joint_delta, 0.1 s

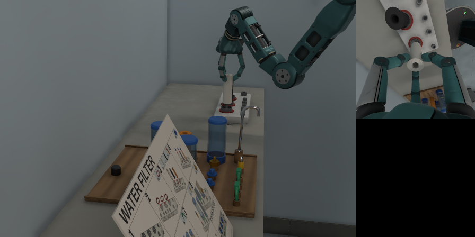R joints 14 26 114 -17 -102 -163, 498 -139 167, 0 0 -100, -76 65 0, 30, tips 0 -23 152, 20 11 152, -20 12 152. Torso joints 698. Base. Camera -17 1489 554, 38 -87 -31, -91 -41 1

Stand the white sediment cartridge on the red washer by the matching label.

R500499500500502500485t500515494i484487492m518488490 B500500500
